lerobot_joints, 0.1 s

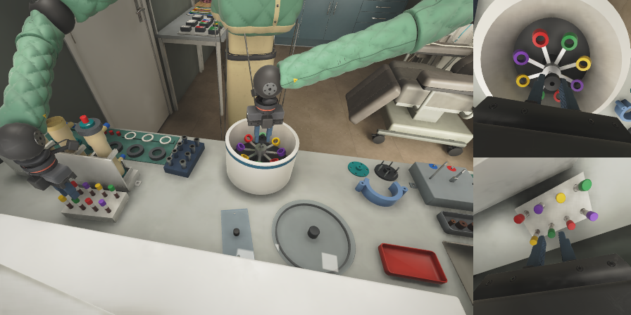R joints 35 65 -51 82 -108 74 -145, 718 -661 880, 0 1 -100, 40 92 1, 26. L joints 82 21 -115 112 71 -68 96, 574 -54 930, 0 0 -100, 0 100 0, 28. Torso joints 882. Base. Camera 1141 -199 1429, -69 7 -72, 9 100 1
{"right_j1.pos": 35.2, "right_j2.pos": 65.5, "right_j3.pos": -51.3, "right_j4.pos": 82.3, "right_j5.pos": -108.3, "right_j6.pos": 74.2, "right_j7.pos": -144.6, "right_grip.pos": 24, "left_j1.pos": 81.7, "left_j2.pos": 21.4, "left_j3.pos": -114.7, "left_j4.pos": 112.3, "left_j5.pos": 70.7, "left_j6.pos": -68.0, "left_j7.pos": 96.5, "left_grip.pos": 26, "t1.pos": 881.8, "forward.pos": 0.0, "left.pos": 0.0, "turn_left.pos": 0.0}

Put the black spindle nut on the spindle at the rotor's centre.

{"right_j1.pos": 35.2, "right_j2.pos": 65.5, "right_j3.pos": -51.3, "right_j4.pos": 82.3, "right_j5.pos": -108.3, "right_j6.pos": 74.2, "right_j7.pos": -144.6, "right_grip.pos": 24, "left_j1.pos": 81.1, "left_j2.pos": 21.2, "left_j3.pos": -114.9, "left_j4.pos": 111.5, "left_j5.pos": 70.2, "left_j6.pos": -67.7, "left_j7.pos": 96.3, "left_grip.pos": 0, "t1.pos": 881.7, "forward.pos": 0.0, "left.pos": 0.0, "turn_left.pos": 0.0}
